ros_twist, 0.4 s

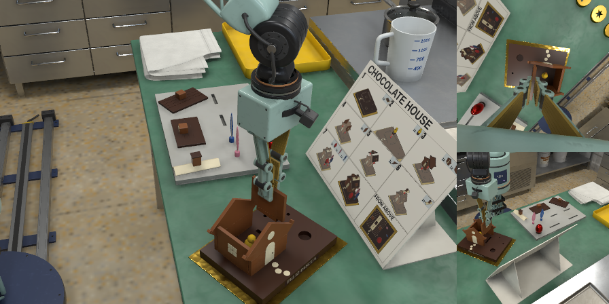R 785 -439 168, -1 0 -100, -85 -53 0, 7. Camera 512 -1253 909, 18 78 -61, 97 -23 0

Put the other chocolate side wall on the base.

twist: {linear: {x: 0.000, y: 0.002, z: -0.088}, angular: {x: 0.00, y: 0.00, z: 0.00}}
gripper: {position: 0.004}
